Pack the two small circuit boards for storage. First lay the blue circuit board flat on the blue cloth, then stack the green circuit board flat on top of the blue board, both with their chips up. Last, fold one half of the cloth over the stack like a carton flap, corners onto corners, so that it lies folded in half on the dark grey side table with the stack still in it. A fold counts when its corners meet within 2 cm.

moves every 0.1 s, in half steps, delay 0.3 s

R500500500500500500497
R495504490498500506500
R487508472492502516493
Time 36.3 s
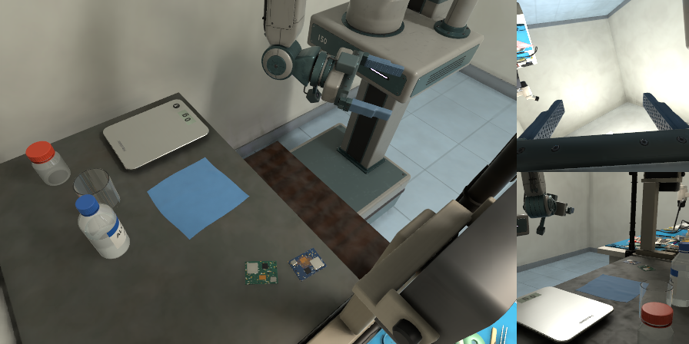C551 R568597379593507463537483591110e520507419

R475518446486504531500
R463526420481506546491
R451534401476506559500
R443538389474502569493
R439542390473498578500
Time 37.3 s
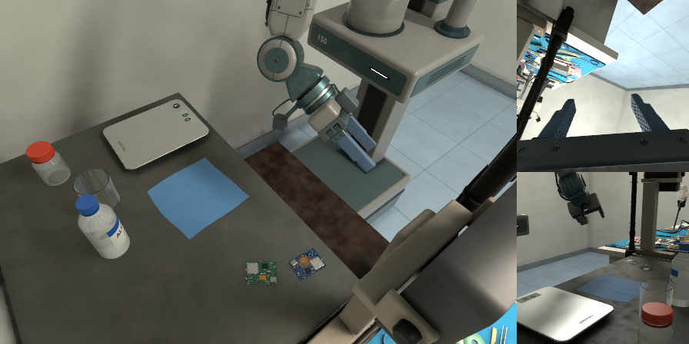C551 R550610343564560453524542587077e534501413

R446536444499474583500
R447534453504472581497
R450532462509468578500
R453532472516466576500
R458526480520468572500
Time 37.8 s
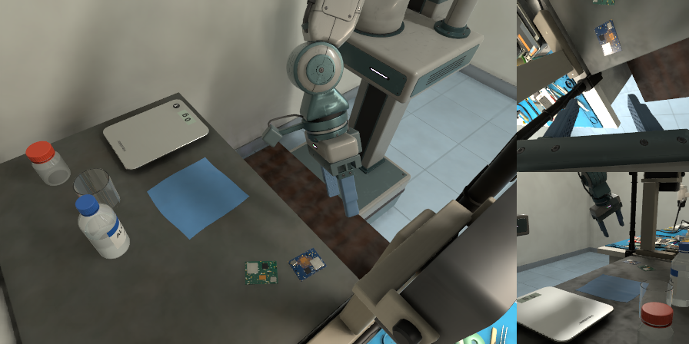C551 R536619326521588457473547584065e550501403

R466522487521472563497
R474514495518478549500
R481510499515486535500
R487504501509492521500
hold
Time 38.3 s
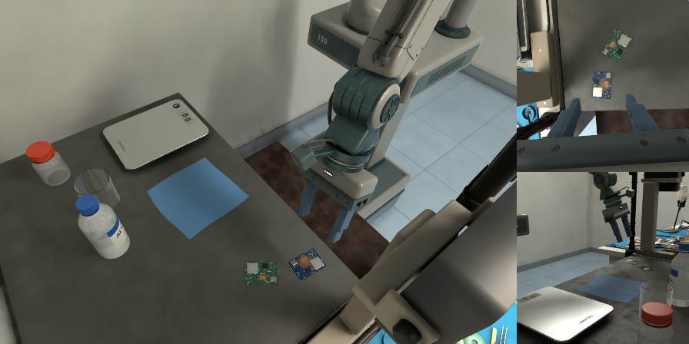C551 R528626321479593470435509575062e577510390

hold
hold
hold
hold
hold
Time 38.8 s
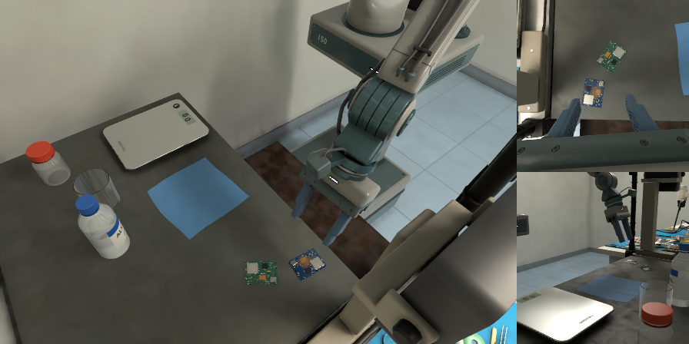C551 R526627321472592473432501573062e582513389

R499502502
hold
R499502502
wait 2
R498500499
R490502498499506502500
R479508494499514502500
R463514491499524502500
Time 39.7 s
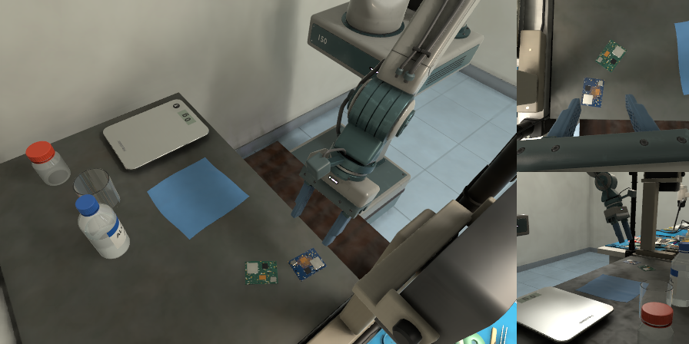C551 R526628322472592473432500573062e582514389

R450518486500532500500
R442522485499536502500e507570464
R440522484499538502500e502576465
R440524484499538502500e495578468
R438522483499538502500
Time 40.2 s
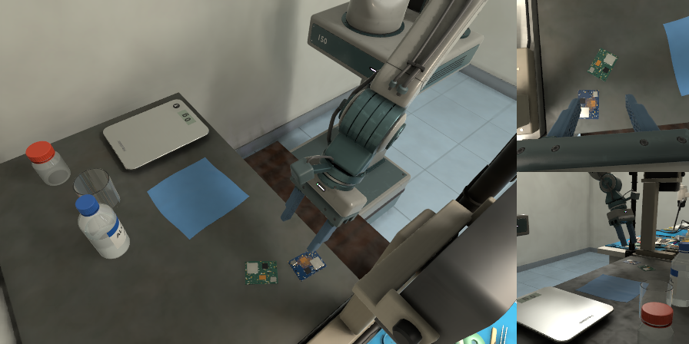C551 R518631319467592479446500584062e584524383

R440524484499538504500
R442526485499536504500
R449530488499534502500
R457536490497528501500
R473538492497516501500
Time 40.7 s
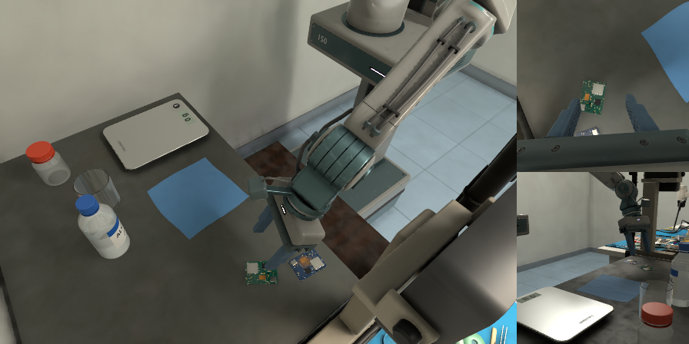C551 R502637315460591491477500597062e579544376

R486536497
R496522499500500500500
hold
R501500498
hold
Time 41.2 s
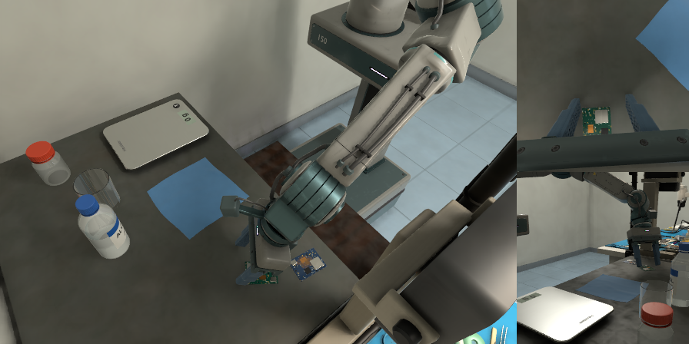C551 R495646313459591497494500600062e573556374

R500500500
R504492501500496500500
R515476501500490500500
R537462499501482498500
R558458500501474498500
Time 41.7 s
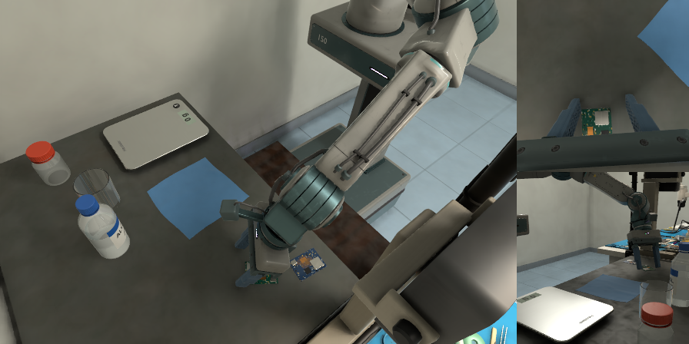C551 R495647313459591497494500600062e573556374

R577468499501466498500
R592486500501464498500
R594508501501464498500
R583530501501466498500
R562540500503470499500e519492505
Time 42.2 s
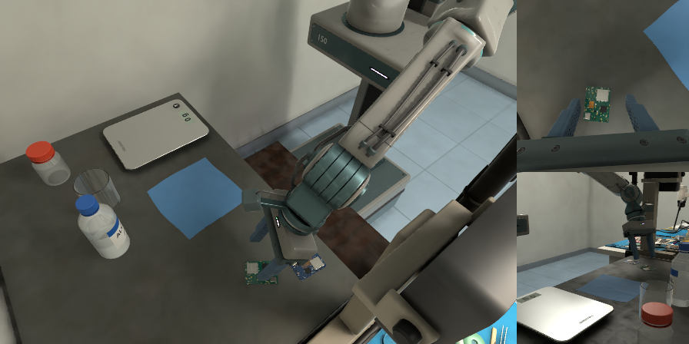C551 R508639313461591489472500596062e584540377

R540538500503478499500e508502501
R522526499501488498500e503506499
R508512501
hold
R500500500
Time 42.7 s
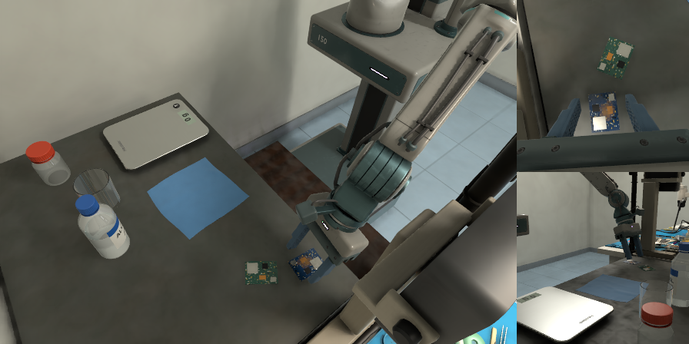C551 R525646313466592480449500586062e589537378

hold
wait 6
R499502502
R497506503
R496508505
R499508504
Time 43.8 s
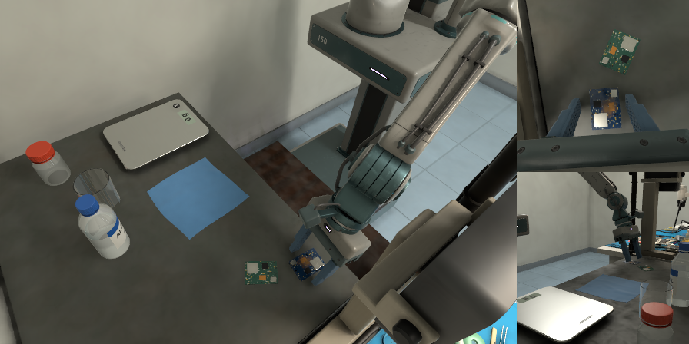C551 R525647313466592480449500586062e589538378

R501506503
R500506500
R500508500
R500500500
hold
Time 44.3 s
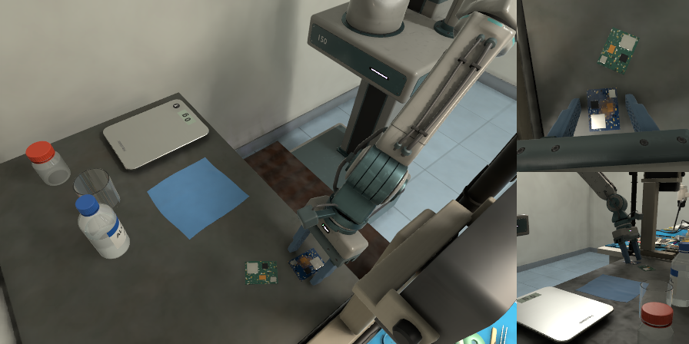C551 R525648314466592480449500586062e588538378

hold
hold
hold
hold
R500506500
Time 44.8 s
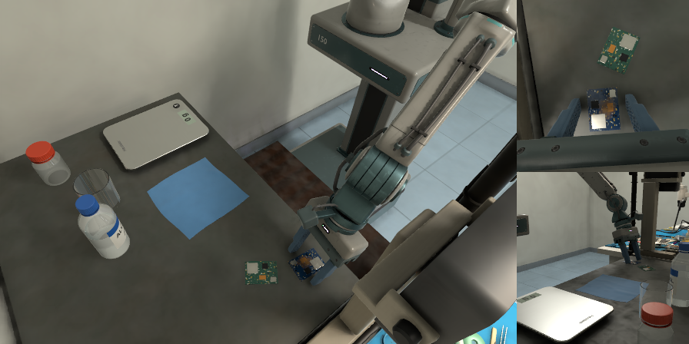C551 R525648314466592480449500586062e588538378

R500510500
R500512500
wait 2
R499512502501500498478
R499512502499500497500
hold
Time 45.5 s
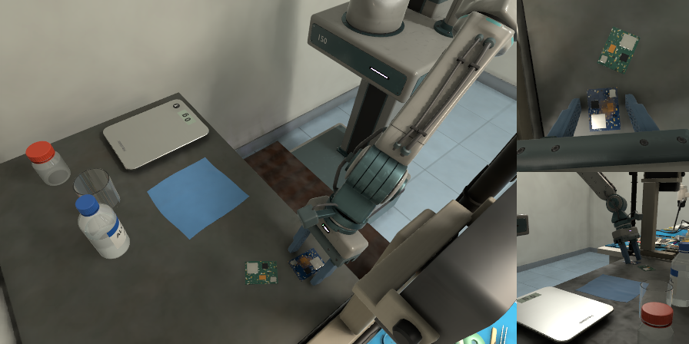C551 R525648314467592479449501586062e588538378

R500512500500500500494
hold
hold
hold
hold
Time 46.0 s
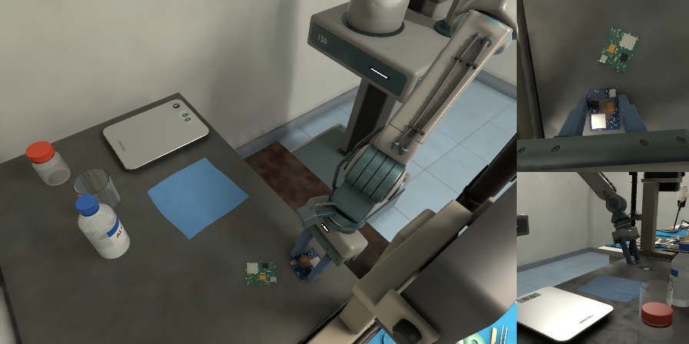C551 R525648314467592479449501586043e587538378

hold
R495492502
R488470508501498498500
R465448525500494500500
R443444543500492500500
R423460559500492500500
R412478565501492498500
R408492568503492499500
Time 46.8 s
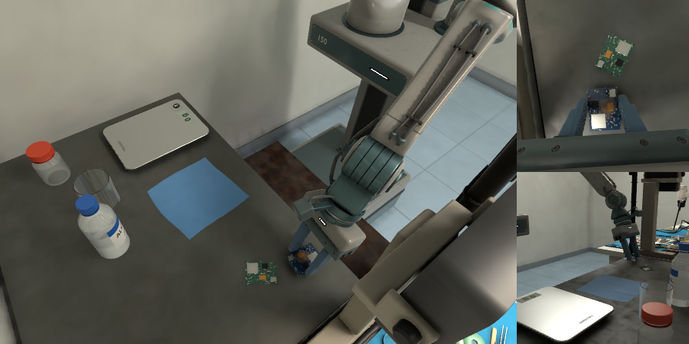C551 R520642317467592478446501584043e582528381

R408498568503492499500
R410502569500492500500
R410502571500492500500
R408500568500492500500
R410502569503492499500
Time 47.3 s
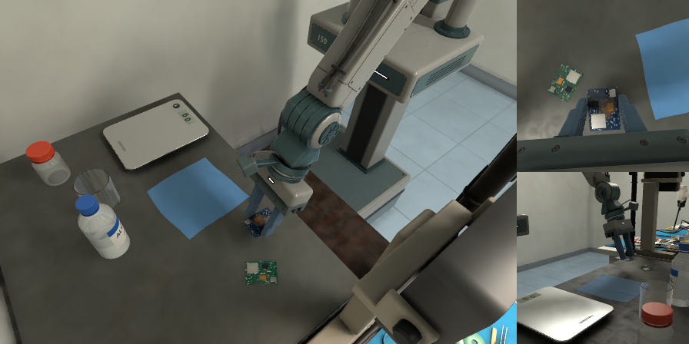C551 R498637332469592476440501580043e558518388

R408506568500492500500
R411512567500492500500
R417522563500492500500
R428530556503492499500
R446532542500494500500
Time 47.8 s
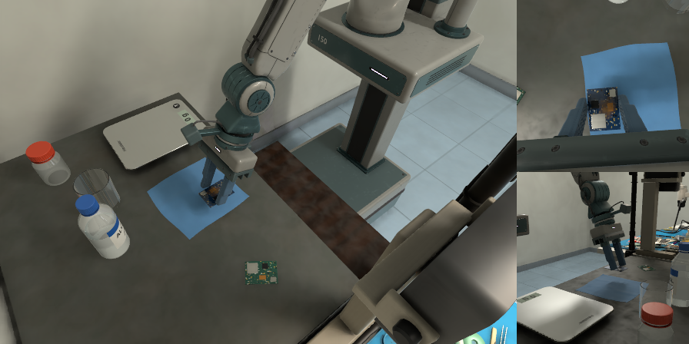C551 R475638349470592474435501576043e533515400

R465526525500496500500
R485516512
hold
hold
hold
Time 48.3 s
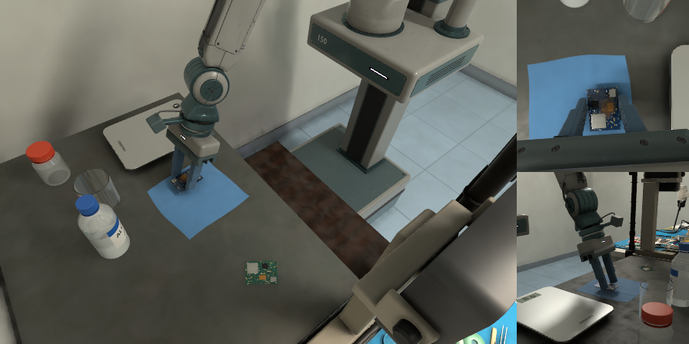C551 R460644359472592473431500572043e519520408

R500502500
R500506496
R498508493
R499510491
R500508494
R500508494
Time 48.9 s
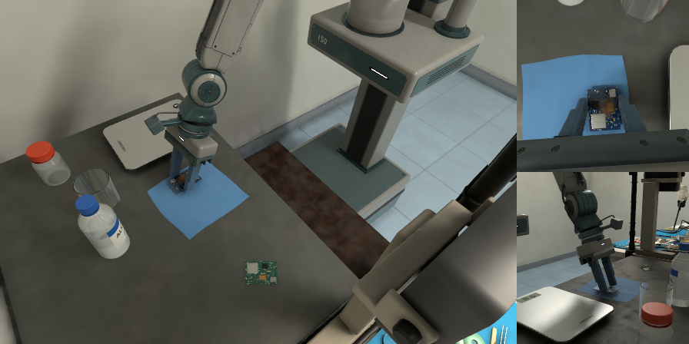C551 R460645359472592473431500572043e519521407

R500508496
R501508498
R500500500
hold
R500500500
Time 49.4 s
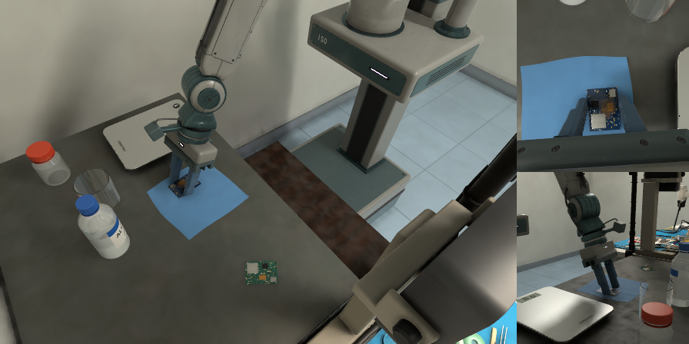C551 R460647357472592473431500572043e518523406

hold
hold
hold
R500502500
R501504498
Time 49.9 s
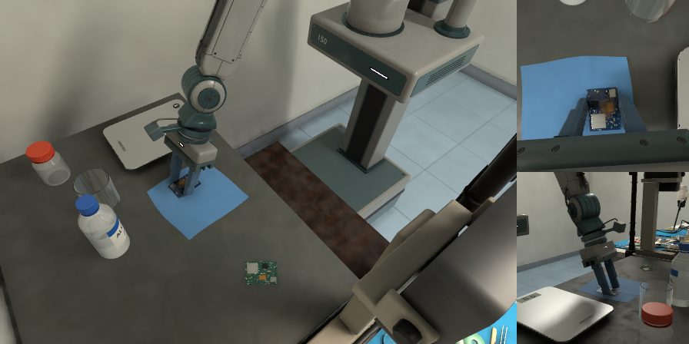C551 R460647357472592473431500572043e519523406

R501506498
R501508498
R500500500
hold
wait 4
R500500500500500500514
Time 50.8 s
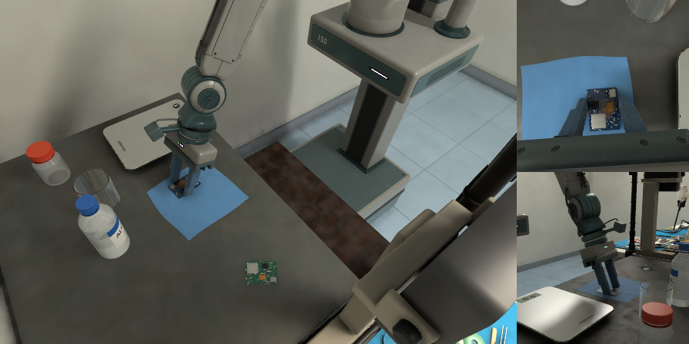C551 R460647357472592473431500572043e519523406

R500496500500500500504
R500488500
R500476500500500500507
R505464504
R510458508
R509470510
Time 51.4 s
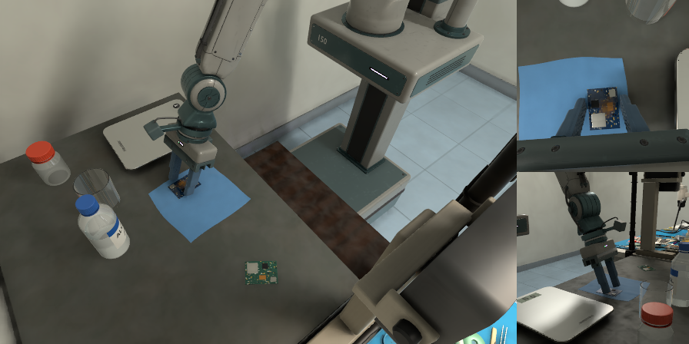C551 R460645357472592473431500572047e519521406

hold
hold
hold
hold
hold
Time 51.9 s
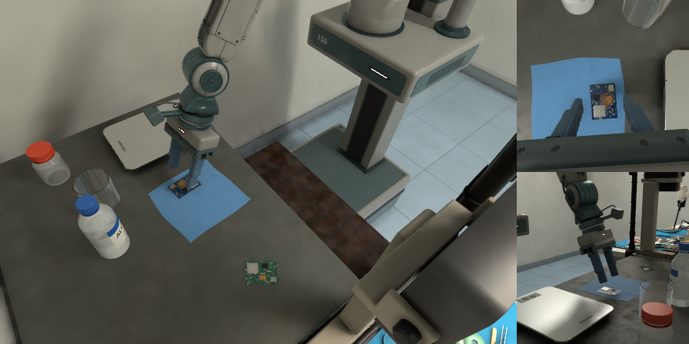C551 R461639358472592473431500572056e522516408

hold
R509498486499506502500
R522498470499512502500
R541496447499518502500
R550496433499524502503
R558494423499528502500
R562494420499530502500
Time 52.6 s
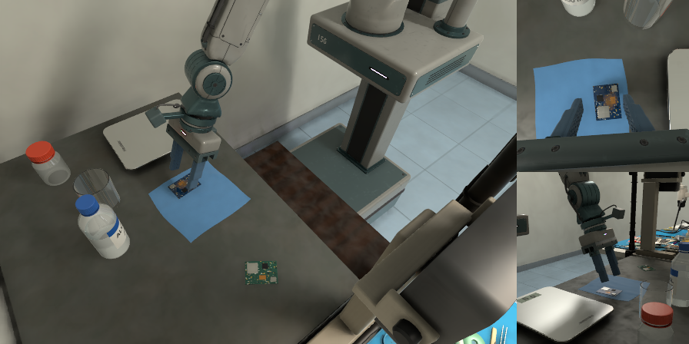C551 R464639355470592474435500576056e529517402

R564492419499532502500
R564494419499532502500
R565496417499530502500
R564498419499530502503
R563502421499532504500
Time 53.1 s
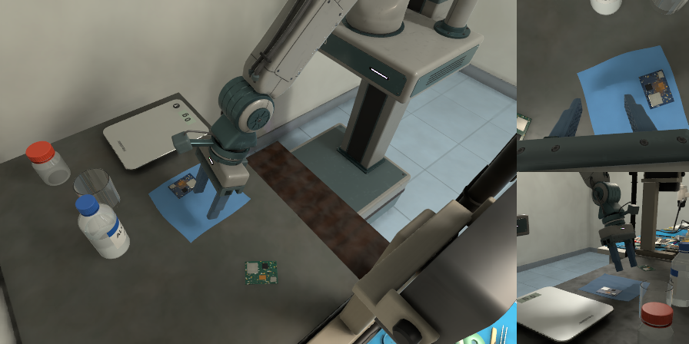C551 R478638338465592481453500589059e551524387

R562510425499534504500
R557524432499530502500
R548534441499526502500
R534536459499520502500
R522528474499512502500
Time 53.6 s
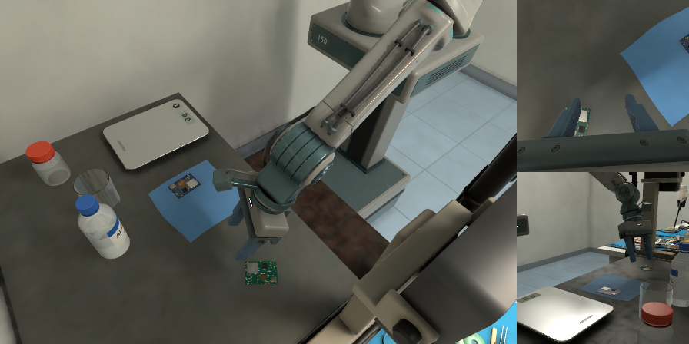C551 R496639317460591493482500598062e575545375

R510516489498506499500
hold
hold
hold
hold
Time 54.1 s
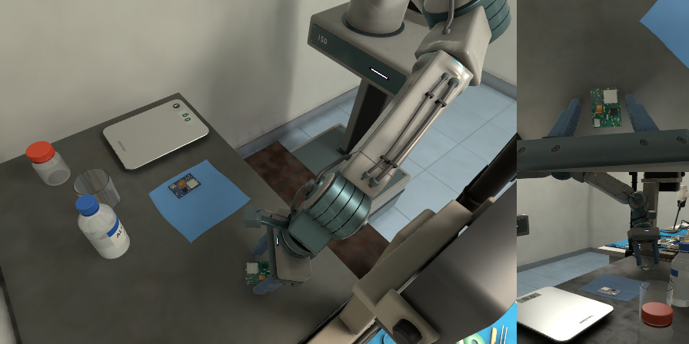C551 R503646309459591498495500600062e576556374

R499502502
R499504502
R500508500
R500508500
R500508500
R500506500
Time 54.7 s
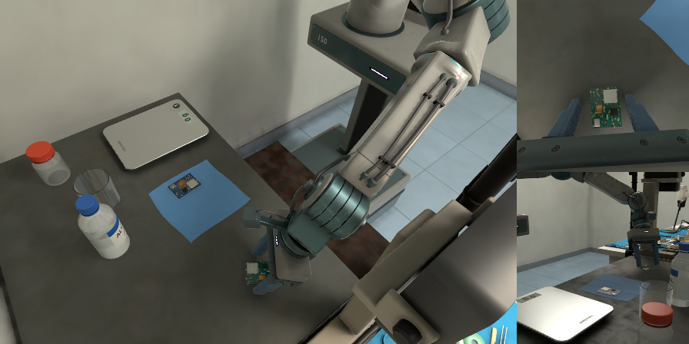C551 R503646310459591498495500600062e576556374

R500506500
R500508500
R500508500
R500500500
hold
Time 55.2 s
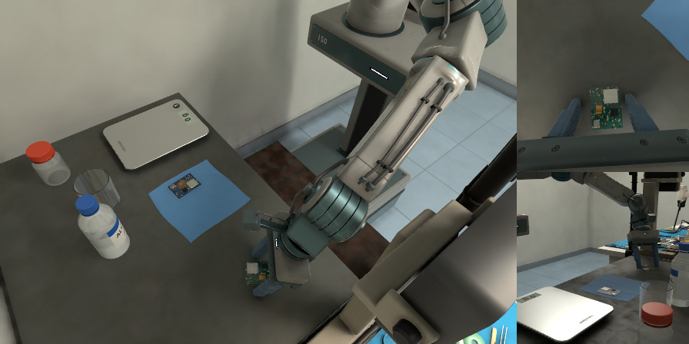C551 R503648309459591498495500600062e576557374

hold
hold
hold
hold
R499506502
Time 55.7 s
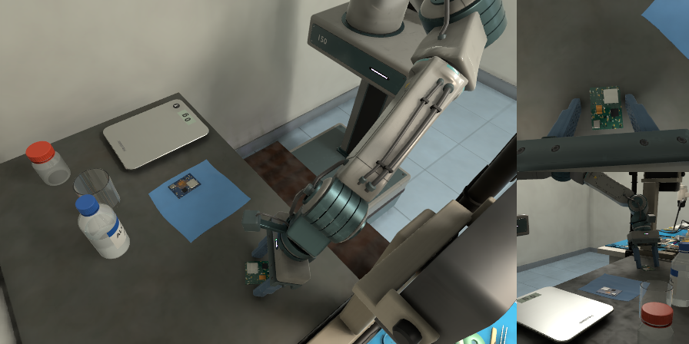C551 R503648309459591498495500600062e576557374

R499510502
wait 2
R499510502502502501478
hold
R499512504500500500500
hold
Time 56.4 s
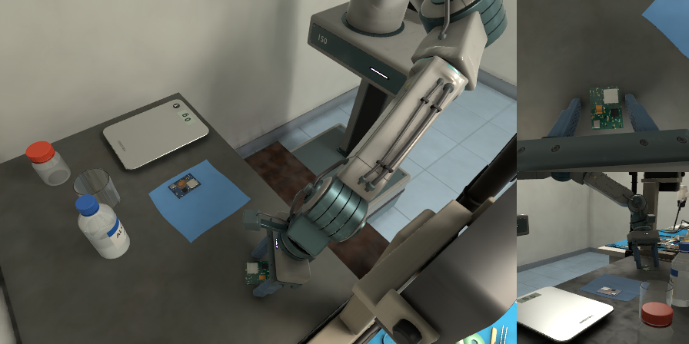C551 R503648309459591497495501600043e576557374

R499512502501500498495
R499512502
hold
hold
hold
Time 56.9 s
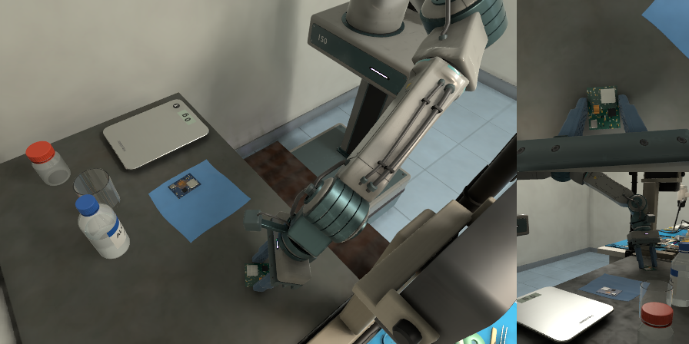C551 R503648309459591497495501600043e576557374

R498492506501494498500
R492470510501488498500
R476444525500482500500
R459436547502478501500
R444450565503472499500
R434472576503468499500
R429488582501468498500
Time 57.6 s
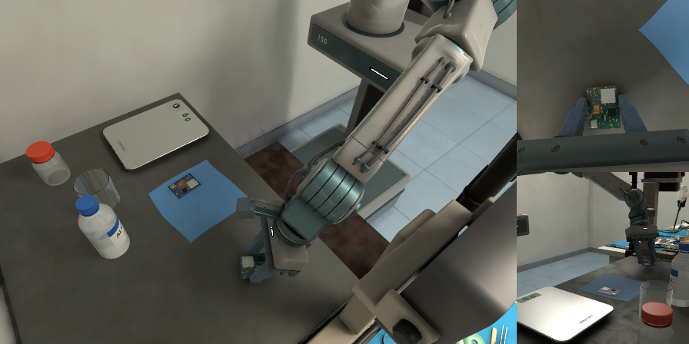C551 R498640314459591492484501599043e576545375

R428498584501470498500
R428500584501470498500
R428504584503470499500
R430506585501468498500
R431510583501468498500
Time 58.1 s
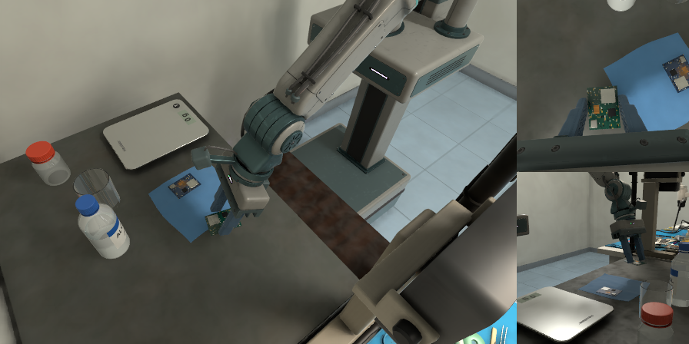C551 R481636333463591482458500591043e556526384

R435516578500470500500
R442524570501474498500
R459528553501480498500
R472522535500486500500
R490514515
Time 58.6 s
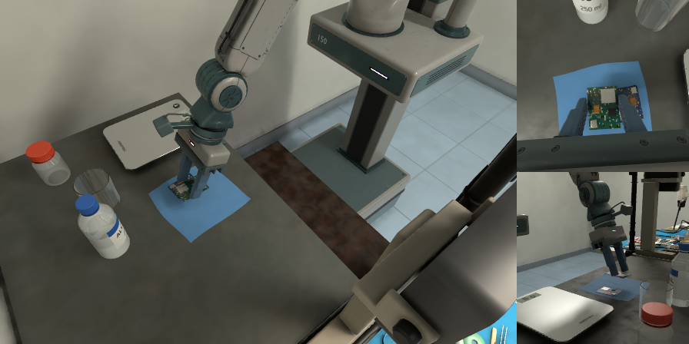C551 R464639352468591474436500577043e527518402

R496504505500498500500
hold
hold
R500500500
R500502500
